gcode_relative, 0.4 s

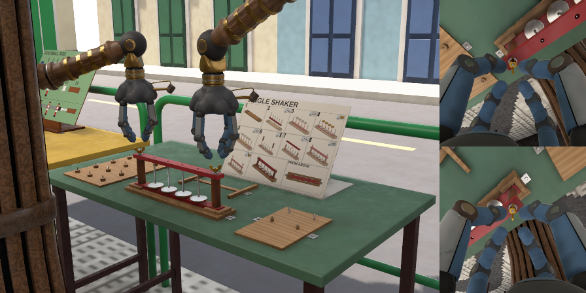R 418 -230 177, 0 0 -100, -100 -8 0, 33, tips 0 -26 179, 27 0 179, 0 27 179, -27 0 179. L 421 100 175, 0 0 -100, 12 -99 0, 33, tips 0 26 179, 27 0 178, 0 -26 178, -26 0 178. Base. Camera -557 -1135 520, 72 65 -24, 67 -74 -2

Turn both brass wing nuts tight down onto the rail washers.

T1 G91 G1 X0.6 Y0.4 Z-3.7 A0.0 B0.0 C0.0 S18.5
T1 M100 (thumb) 0.0 8.0 0.0
T1 M100 (index) -8.6 0.0 0.0
T1 M100 (middle) 0.0 -8.3 -0.2
T1 M100 (ring) 7.7 0.0 0.2
T2 G91 G1 X0.3 Y0.1 Z-3.7 A0.0 B0.0 C-0.2 S11.3
T2 M100 (thumb) 0.0 -8.9 -1.1
T2 M100 (index) -9.8 0.0 -2.8
T2 M100 (middle) 0.0 10.8 -2.8
T2 M100 (ring) 9.8 0.0 -2.8
